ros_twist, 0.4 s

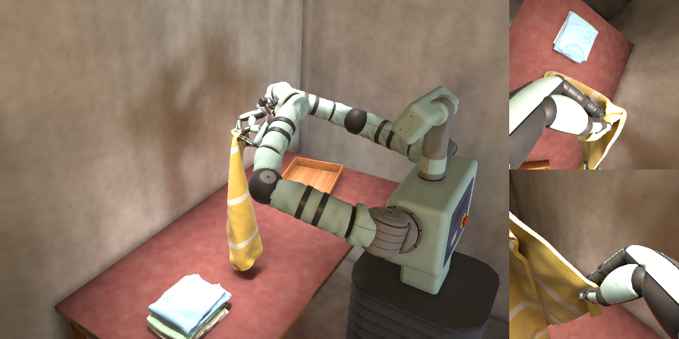R 644 -7 463, -18 58 -79, 93 37 6, 0, tips 13 32 106, 19 42 105, 4 42 106. L 562 105 542, 97 -8 -21, 16 -45 88, 0, tips 15 -29 106, 18 -43 106, 3 -38 104. Base. Camera -215 1124 1151, 51 -70 -50, -82 -57 -2

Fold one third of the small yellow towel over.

right_twist: {linear: {x: 0.000, y: 0.000, z: 0.000}, angular: {x: 0.00, y: 0.00, z: 0.00}}
right_gripper: {position: 0.000}
right_thumb: {thumb_x: 0.000, thumb_y: 0.000, thumb_z: 0.000}
right_index: {index_x: 0.000, index_y: 0.000, index_z: 0.000}
right_middle: {middle_x: 0.000, middle_y: 0.000, middle_z: 0.000}
left_twist: {linear: {x: 0.000, y: 0.000, z: 0.000}, angular: {x: 0.00, y: 0.00, z: 0.00}}
left_gripper: {position: 0.000}
left_thumb: {thumb_x: 0.000, thumb_y: 0.000, thumb_z: 0.000}
left_index: {index_x: 0.000, index_y: 0.000, index_z: 0.000}
left_middle: {middle_x: 0.000, middle_y: 0.000, middle_z: 0.000}
cmd_vel: {linear: {x: 0.000, y: 0.000}, angular: {z: 0.000}}
